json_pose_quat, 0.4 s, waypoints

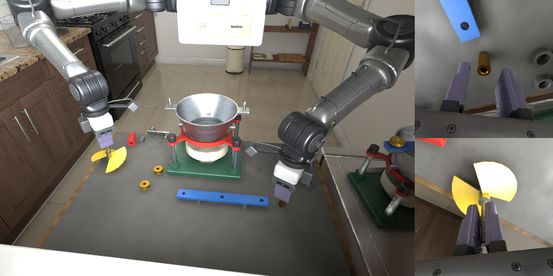R 461 -305 94, 0 -1 -100, 71 70 0, 8. L 568 209 71, 0 0 -100, -86 50 0, 34. Base. Camera 1001 64 549, -79 -9 -61, -12 99 0
{"right": {"position": [0.461, -0.305, 0.094], "rotation": [0.002, 0.388, 0.922, -0.003], "gripper": 0.008}, "left": {"position": [0.568, 0.209, 0.071], "rotation": [0.001, -0.498, 0.867, 0.000], "gripper": 0.034}, "base": [0.000, 0.000, 0.000]}

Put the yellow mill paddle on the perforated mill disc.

{"right": {"position": [0.461, -0.305, 0.102], "gripper": 0.000}, "left": {"position": [0.568, 0.210, 0.071], "rotation": [0.001, -0.497, 0.867, -0.001]}}
